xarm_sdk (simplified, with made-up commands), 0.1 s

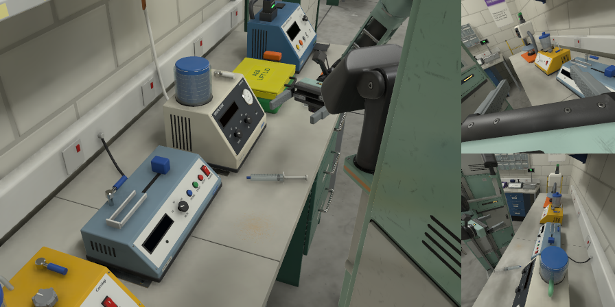R 571 63 319, -38 92 -8, 92 38 -8, 110. Camera -237 578 862, 75 -33 -58, -40 -92 0
arm.set_servo_cartesian([571.3, 63.1, 319.3, -135.2, -83.5, 67.6])
arm.set_gripper_position(850)

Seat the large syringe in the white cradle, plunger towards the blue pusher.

arm.set_servo_cartesian([575.9, 60.7, 312.9, -142.2, -82.4, 73.1])
arm.set_gripper_position(780)
